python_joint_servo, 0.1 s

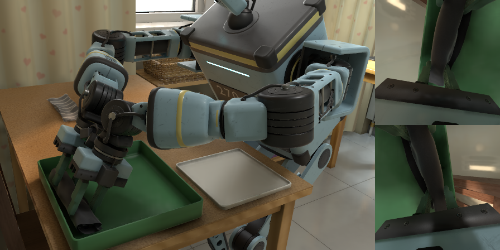R joints 127 6 -100 73 67 -73 -10, 667 -4 34, 47 -4 -88, 87 -12 47, 30. L joints 128 25 -101 84 69 -65 -31, 679 115 34, 47 -5 -88, -88 11 -47, 30. Torso joints 282. Base. Camera 919 730 506, -58 -71 -40, -78 62 5
right.servo_j([2.213, 0.113, -1.753, 1.275, 1.170, -1.275, -0.179])
right.gripper.move(0.030)
left.servo_j([2.230, 0.440, -1.769, 1.469, 1.212, -1.127, -0.542])
left.gripper.move(0.030)
torso.move(0.282)
base.move(0.000, 0.000, 0.000)

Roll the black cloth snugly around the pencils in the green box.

right.servo_j([2.221, 0.118, -1.789, 1.323, 1.088, -1.252, -0.103])
right.gripper.move(0.029)
left.servo_j([2.220, 0.459, -1.784, 1.520, 1.103, -1.084, -0.461])
left.gripper.move(0.029)
